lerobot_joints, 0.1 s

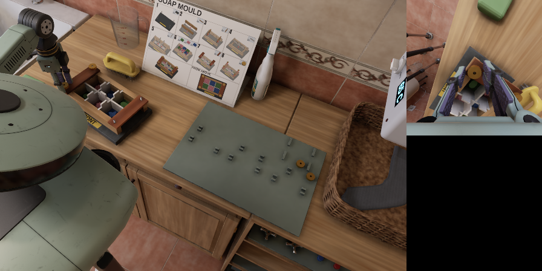R joints -116 110 76 101 68 100 -113, 449 416 100, 0 0 -100, 83 56 0, 37. Torso joints 603. Base. Camera 71 -371 911, 50 27 -82, 56 -82 7
{"j1.pos": -116.1, "j2.pos": 109.9, "j3.pos": 75.5, "j4.pos": 100.7, "j5.pos": 67.7, "j6.pos": 99.5, "j7.pos": -112.8, "grip.pos": 30, "t1.pos": 603.4, "forward.pos": 0.0, "left.pos": 0.0, "turn_left.pos": 0.0}

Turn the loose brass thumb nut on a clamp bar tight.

{"j1.pos": -116.2, "j2.pos": 110.6, "j3.pos": 75.8, "j4.pos": 100.6, "j5.pos": 67.1, "j6.pos": 99.2, "j7.pos": -139.7, "grip.pos": 0, "t1.pos": 601.5, "forward.pos": 0.0, "left.pos": 0.1, "turn_left.pos": 0.0}
